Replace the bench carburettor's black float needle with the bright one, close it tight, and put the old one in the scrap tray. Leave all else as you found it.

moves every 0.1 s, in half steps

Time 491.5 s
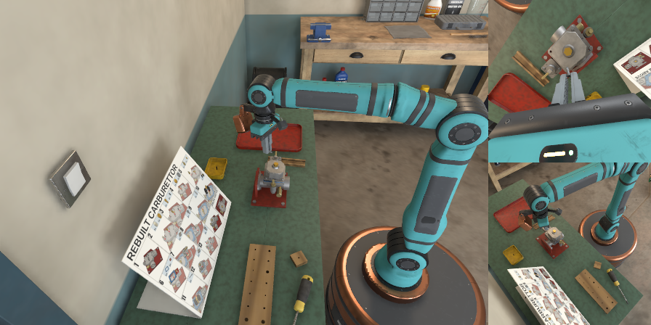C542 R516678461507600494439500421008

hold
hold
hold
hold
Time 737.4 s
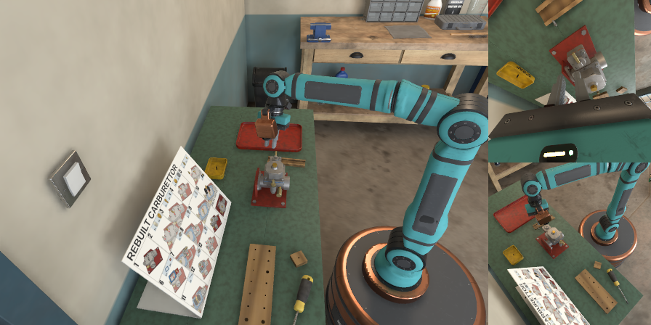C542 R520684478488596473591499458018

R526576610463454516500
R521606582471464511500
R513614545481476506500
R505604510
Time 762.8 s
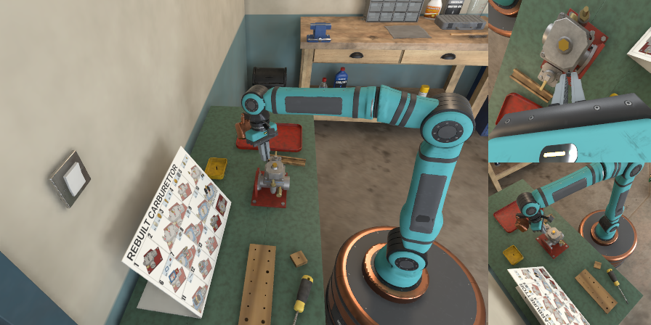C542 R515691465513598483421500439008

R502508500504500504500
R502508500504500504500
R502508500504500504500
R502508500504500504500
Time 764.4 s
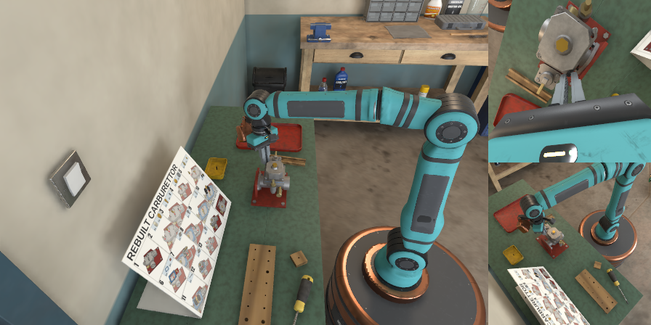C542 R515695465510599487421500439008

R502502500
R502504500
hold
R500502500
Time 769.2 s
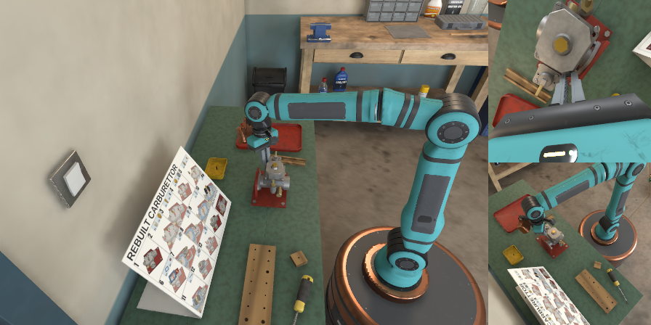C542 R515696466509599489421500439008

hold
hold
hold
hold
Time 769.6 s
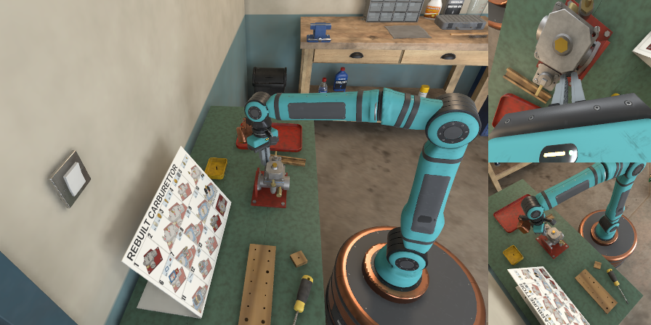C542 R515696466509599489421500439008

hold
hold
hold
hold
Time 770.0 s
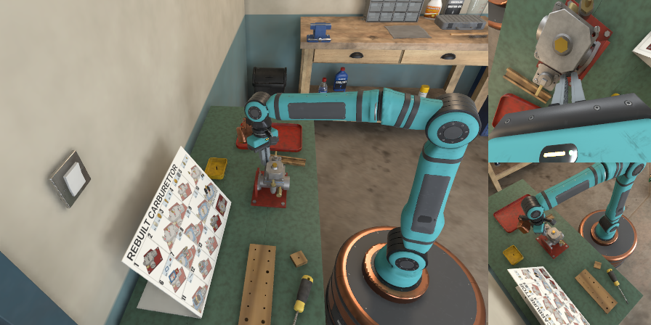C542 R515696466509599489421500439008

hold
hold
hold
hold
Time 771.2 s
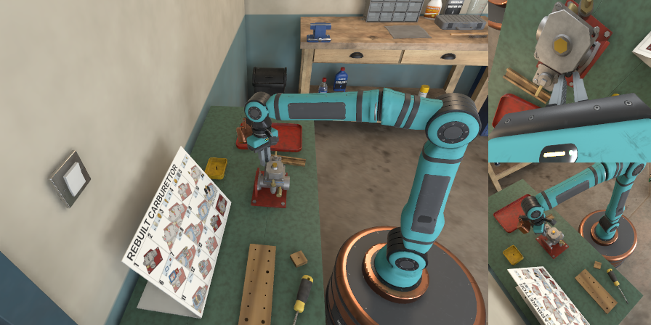C542 R515697465509599489421500439014

hold
hold
R502492500
R502476500496500498500
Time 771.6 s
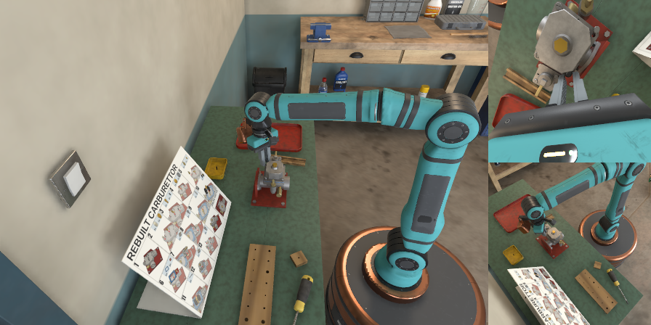C542 R515696465509599489421500439014

R502462500493500495500
R502454500491500493500
R502460500491500493500
R502474500
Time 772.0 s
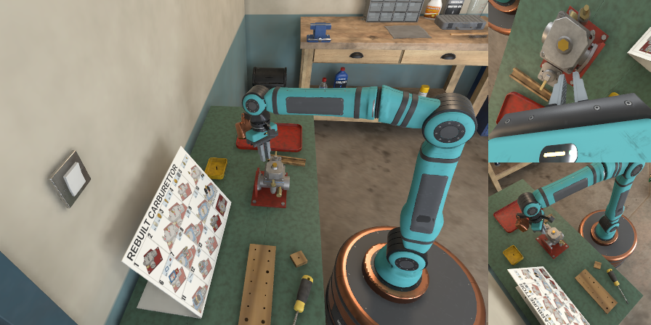C542 R515690466512598484421500439014

hold
R502496498
hold
hold
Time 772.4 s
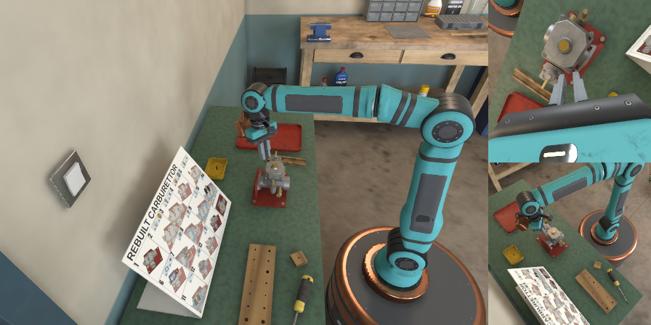C542 R515689465513598483421500439014

hold
hold
hold
hold
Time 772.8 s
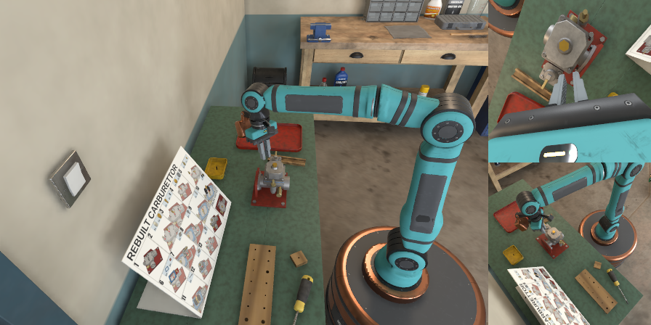C542 R515689465513598483421500439014

hold
hold
hold
hold
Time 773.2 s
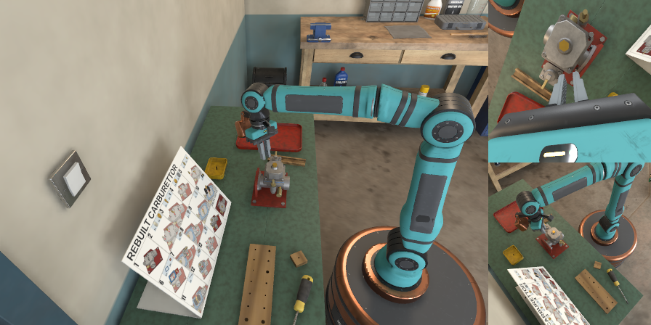C542 R515689465513598483421500439014

hold
hold
hold
hold
hold
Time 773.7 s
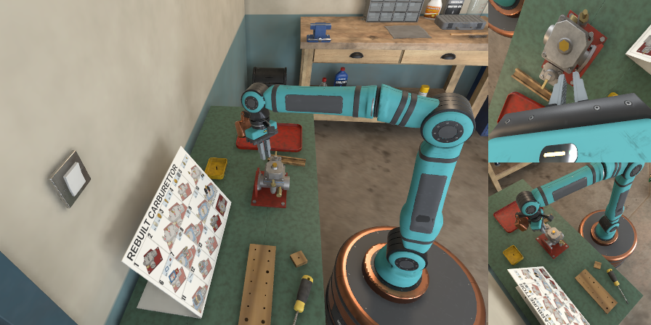C542 R515689465513598483421500439014

hold
hold
hold
hold
hold
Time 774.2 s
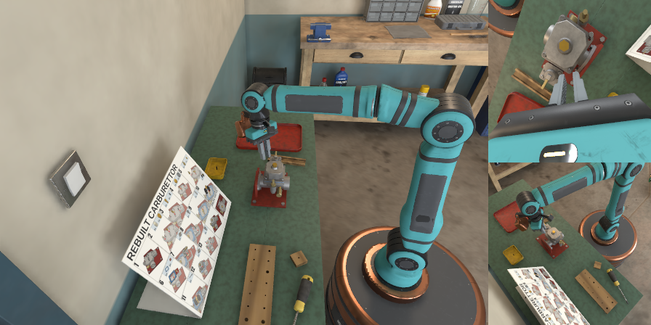C542 R515689465513598483421500439014

hold
hold
hold
hold
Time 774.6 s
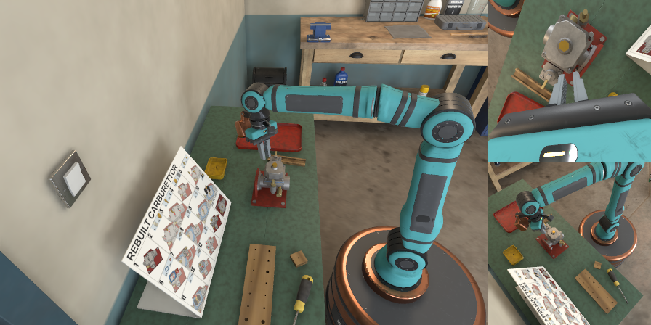C542 R515689465513598483421500439014

hold
hold
hold
hold
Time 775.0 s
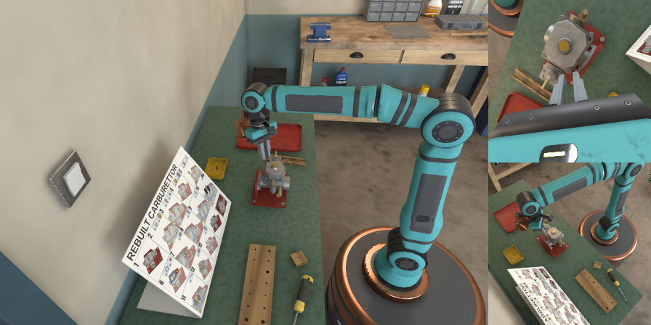C542 R515689465513598483421500439014

hold
hold
hold
hold
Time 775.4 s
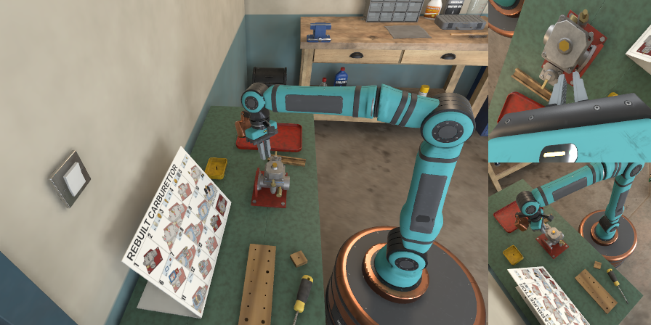C542 R515689465513598483421500439014

hold
hold
hold
hold
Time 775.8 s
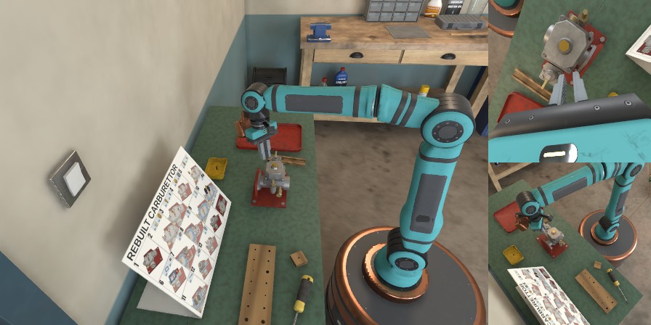C542 R515689465513598483421500439014

hold
hold
hold
hold
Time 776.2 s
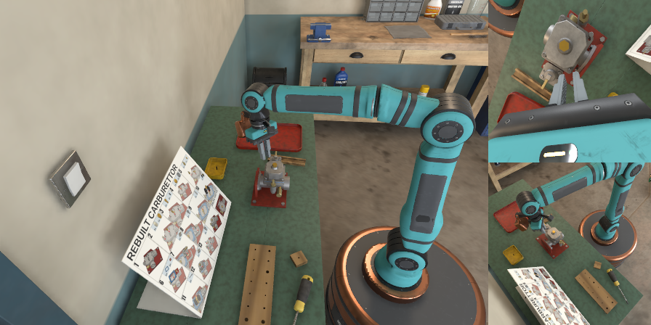C542 R515689465513598483421500439014

hold
hold
hold
hold
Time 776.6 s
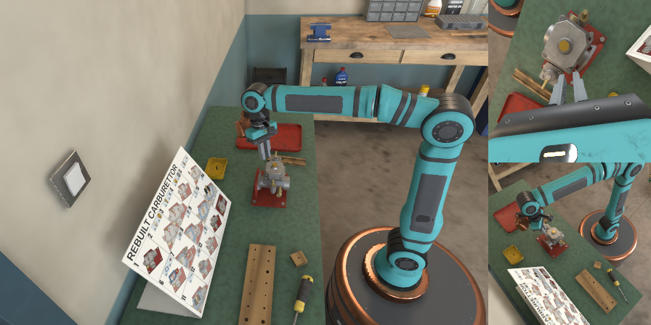C542 R515689465513598483421500439014

hold
hold
hold
hold
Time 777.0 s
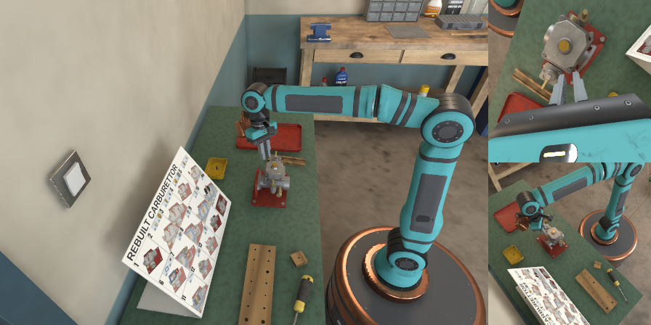C542 R515689465513598483421500439014

hold
hold
hold
hold
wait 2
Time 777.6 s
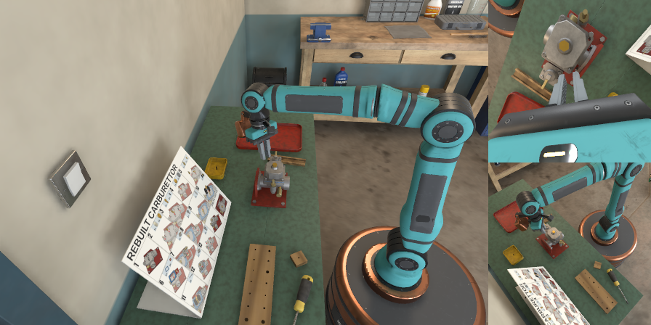C542 R515689465513598483421500439014

hold
hold
hold
hold
hold
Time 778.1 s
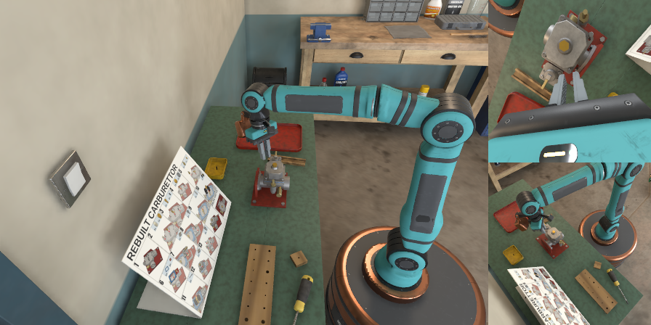C542 R515689465513598483421500439014

hold
hold
hold
hold
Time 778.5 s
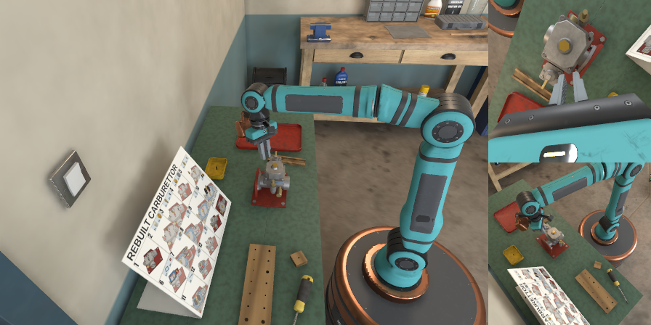C542 R515689465513598483421500439014

hold
hold
hold
R496478498502504502500
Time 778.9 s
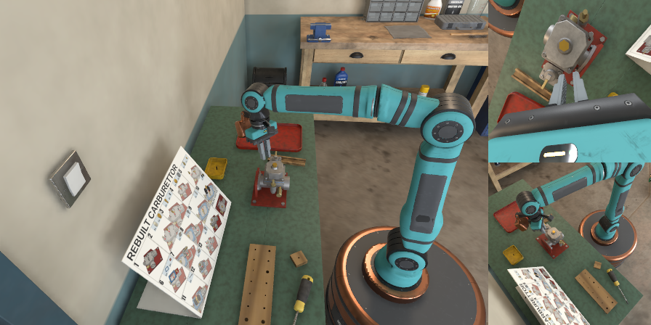C542 R515689465513598483421500439014

R489462491509510507500
R487462469530532517500
R492478445551552527494
R496490428567568529500
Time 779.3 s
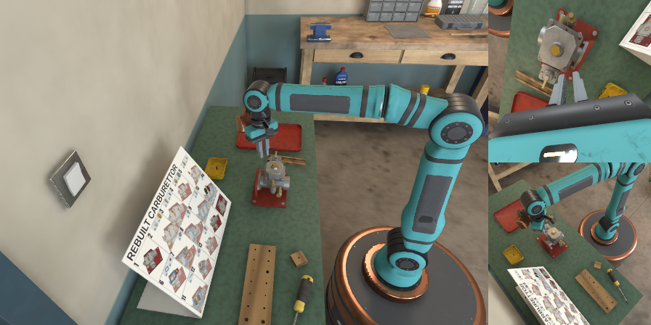C542 R512684461504600496412502452010

R498496426573570526500
R497500430575570520500
R497502432576570512500
R497500432577570504500
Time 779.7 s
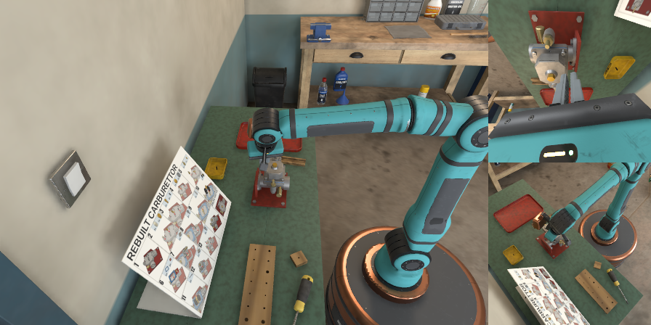C542 R512684450498594534401502489006

R497502434578570494500
R500508446571560488500
R503518468561542485500
R507528491547522485500
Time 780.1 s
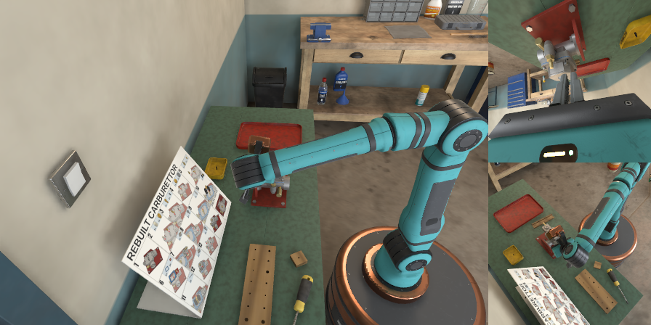C542 R511685439522566571405499530006

R509532507537508486500
R507526509527502489500
hold
R504504504
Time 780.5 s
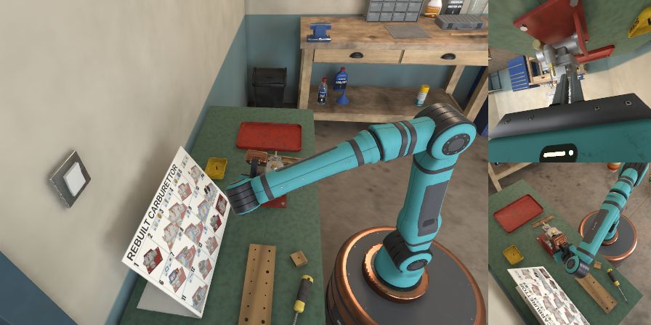C542 R512690440529551581406500533006

hold
hold
hold
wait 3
R502506500
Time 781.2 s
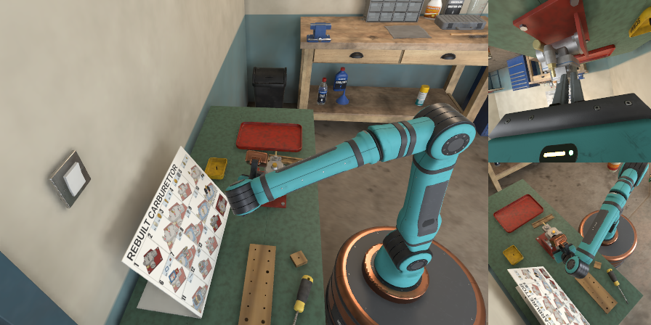C542 R512690440529550581406500534006

R502514500
R502524502
R504526504
R507524507
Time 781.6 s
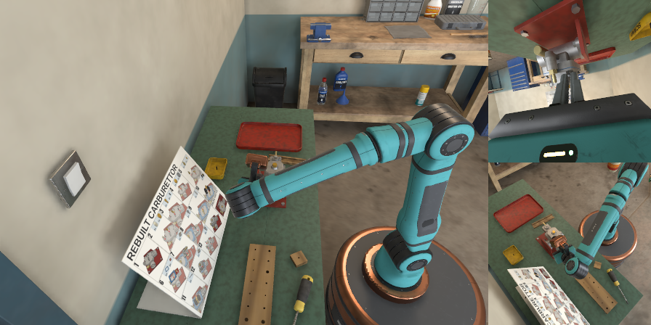C542 R512694440529550581406500534006

R507516509
R505510512
R505506512
R505504510
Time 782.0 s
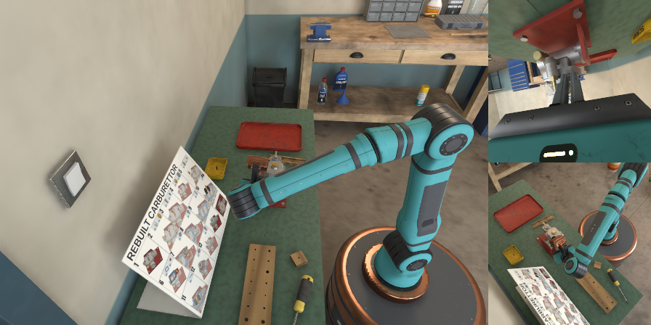C542 R513697442529550581406500534006

hold
R505500506
hold
R505498506
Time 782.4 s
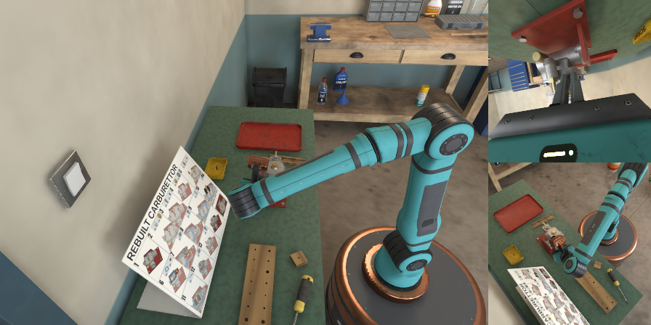C542 R513698443529550581406500534006

R504498504
hold
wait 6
R502496502
hold
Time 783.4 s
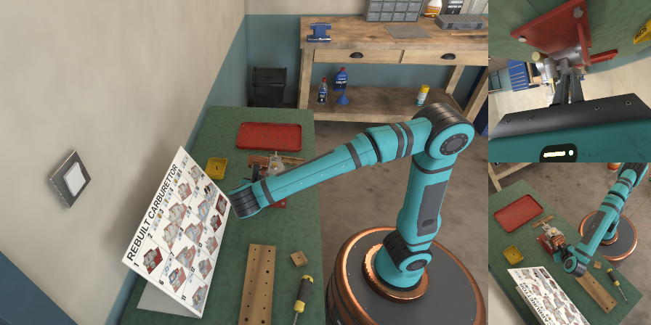C542 R513698443529550581406500534006

R502494504
hold
R502492502
hold
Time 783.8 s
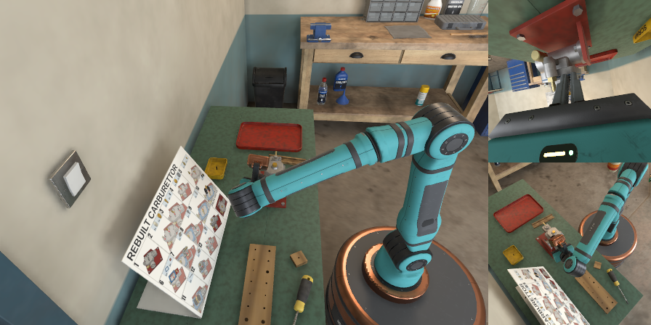C542 R513697443529550581406500534006

R504494502
hold
R504496502
R502496502
